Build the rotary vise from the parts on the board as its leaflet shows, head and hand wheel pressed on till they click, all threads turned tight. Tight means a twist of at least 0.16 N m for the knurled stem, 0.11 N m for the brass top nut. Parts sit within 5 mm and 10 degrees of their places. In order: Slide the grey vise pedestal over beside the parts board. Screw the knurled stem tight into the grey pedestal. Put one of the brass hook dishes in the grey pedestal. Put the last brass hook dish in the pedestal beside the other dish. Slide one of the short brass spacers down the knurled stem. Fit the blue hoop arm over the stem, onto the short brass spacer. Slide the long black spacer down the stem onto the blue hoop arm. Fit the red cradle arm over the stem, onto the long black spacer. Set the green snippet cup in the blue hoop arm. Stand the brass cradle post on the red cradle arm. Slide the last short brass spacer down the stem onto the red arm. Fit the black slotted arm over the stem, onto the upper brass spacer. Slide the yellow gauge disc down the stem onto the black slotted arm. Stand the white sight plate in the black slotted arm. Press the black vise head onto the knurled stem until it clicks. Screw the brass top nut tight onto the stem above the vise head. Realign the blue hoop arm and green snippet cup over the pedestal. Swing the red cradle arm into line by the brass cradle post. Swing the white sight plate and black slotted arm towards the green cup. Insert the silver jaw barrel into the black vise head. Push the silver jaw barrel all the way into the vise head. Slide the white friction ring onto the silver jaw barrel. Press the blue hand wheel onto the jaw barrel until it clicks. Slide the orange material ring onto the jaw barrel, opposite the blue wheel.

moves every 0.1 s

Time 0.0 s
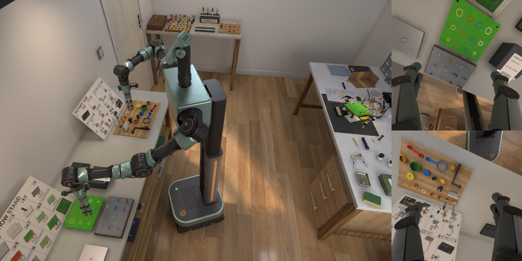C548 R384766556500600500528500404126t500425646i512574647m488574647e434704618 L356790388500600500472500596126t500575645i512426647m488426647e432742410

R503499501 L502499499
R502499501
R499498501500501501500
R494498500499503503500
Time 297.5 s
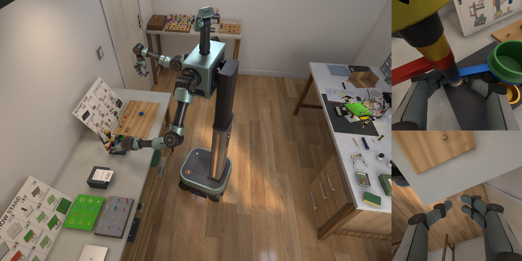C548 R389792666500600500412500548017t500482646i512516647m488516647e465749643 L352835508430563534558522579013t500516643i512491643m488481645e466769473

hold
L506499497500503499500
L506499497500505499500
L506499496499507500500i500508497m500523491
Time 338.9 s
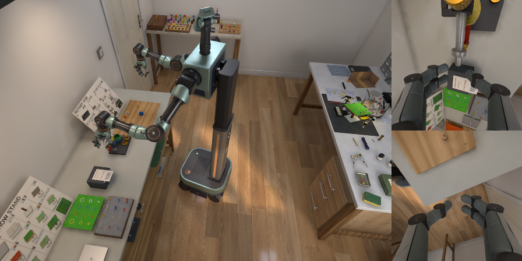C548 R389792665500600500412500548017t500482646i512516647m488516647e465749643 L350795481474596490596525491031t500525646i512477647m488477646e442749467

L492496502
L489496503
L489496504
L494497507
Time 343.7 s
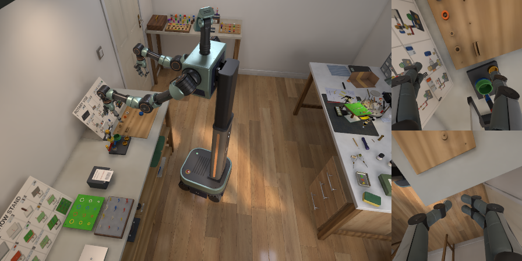C548 R389792665500600500412500548017t500482646i512516647m488516647e465749643 L345806558500600500584500446126t500573646i512429647m488428647e422754534

L502474500t500489500i500511500m500512500
L503471500500500499500t500490499i500510499m500511499
L502473500t500493499i500510499m500510499
L502480500t500494500i500511500m500511500
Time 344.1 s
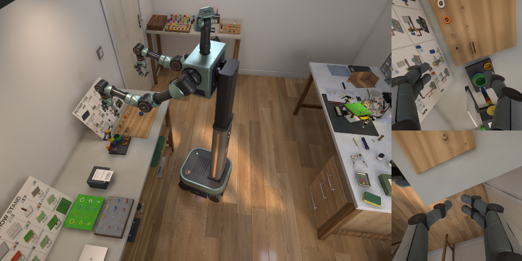C548 R389792665500600500412500548017t500482646i512516647m488516647e465749643 L346795559500600500584500446099t500560646i512443647m488444646e421752534

L502490500t500494500i500512500m500512500
Lt500494500i500512499m500513498
Lt500492500i500512494m500512493
Lt500492500i500512489m500513487
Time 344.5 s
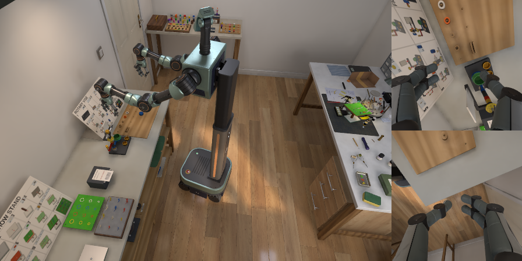C548 R389792665500600500412500548017t500482646i512516647m488516647e465749643 L346794559501600500584500446076t500552646i512459643m488460642e420751534

Lt500491499i500512485m500512486
L502498500t500491496i500511490m500511491
Lt500491492i500510495m500510496 B500500499
Lt500490488i500509498m500506499 B498499490
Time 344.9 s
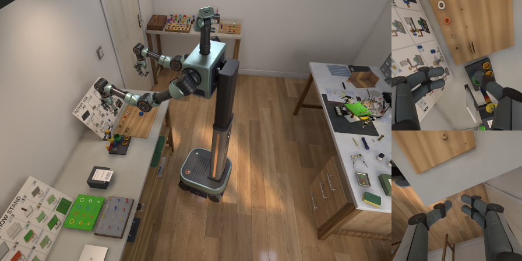C548 R390792666500600500413500549017t500482646i512516647m488516647e465749643 L346794559501600500584500445050t500540640i512473631m488474631e420751534

Lt500488487i500506499m500505499 B495498473
Lt500490491 B492497456
L504497502t500492496m500502500 B490497444
Lt500494499 B488496440
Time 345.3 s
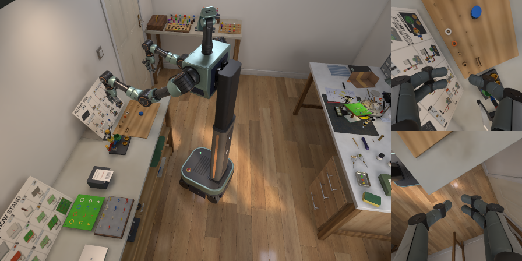C548 R409792683500600500420500560017t500482646i512516647m488516647e478749649 L350794584501600500575500434034t500528629i512477631m488477630e420752547

Lt500495500 B489496445
B492497455
B495499471
hold
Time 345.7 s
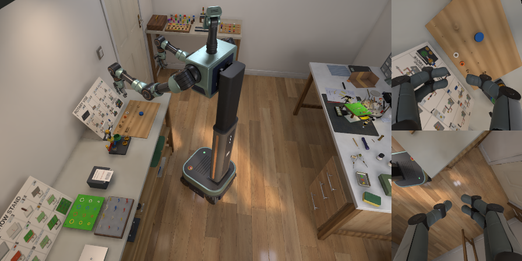C548 R427792696500600500428500569017t500482646i512516647m488516647e493749654 L357794604500600500567500426030t500524629i512477631m488477631e422751561

hold
hold
hold
hold
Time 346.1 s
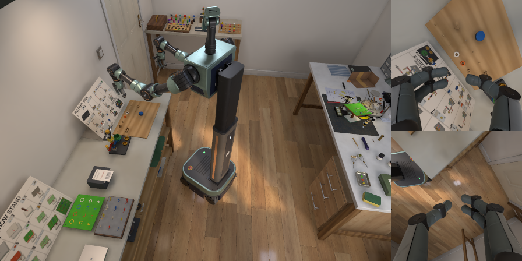C548 R425792695500600500428500569017t500482646i512516647m488516647e493749654 L356794603501600500567500426030t500524629i512477631m488477631e422751561

hold
R502501500 L502501500
R501508499e499505502 L501508499e499506502
R501516499e499514502 L501516499e499514502
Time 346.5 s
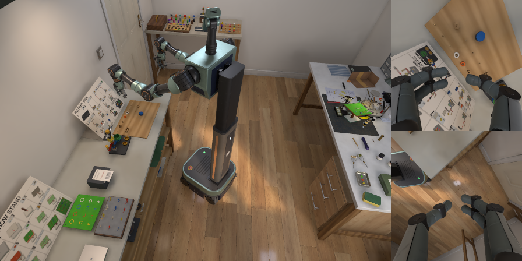C548 R426794695500600500428500569017t500482646i512516647m488516647e493750654 L356797603500600500567500426030t500524629i512477631m488477631e422753561

R501522499e499519501 L501522499e499519502
R501523500e499519502 L501523500e499519502
R502523500e499520502 L502523500e499520502
R502521500e499519502 L502521500e499519502
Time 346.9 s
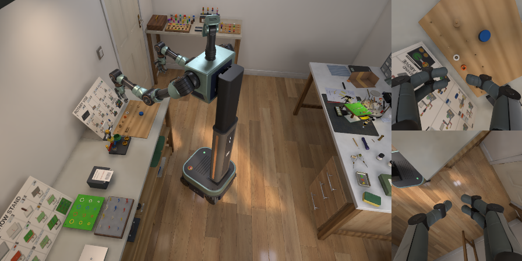C548 R426805695500600500428500569017t500482646i512516647m488516647e493760654 L356807603501600500567500426030t500524629i512477631m488477631e422762560

R502521499e499519502 L502520499e499519502
R502520499e499518502 L501520499e499518501
R501518499e499517502 L501518499e499517502
R501518500e499517502 L501518500e499517502
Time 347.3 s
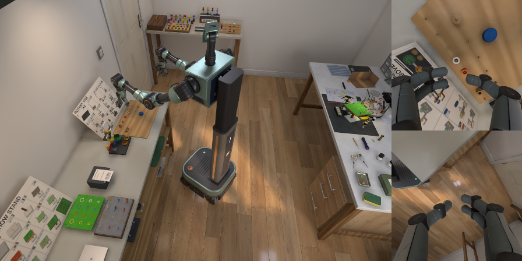C548 R426814695500600500428500569017t500482646i512516647m488516647e493769654 L356817603501600500567500426030t500524629i512477631m488477631e422771560

R502516500e498517502 L502515500e498517502
R502510500e498514502 L502509500e498514502
hold
L501499499
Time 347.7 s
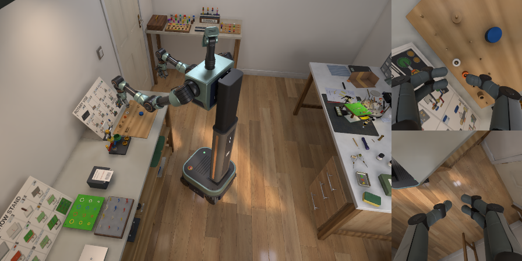C548 R426818695500600500428500569017t500482646i512516647m488516647e493775654 L356820603501600500567500426030t500524629i512477631m488477631e422778561

hold
hold
hold
L502507500
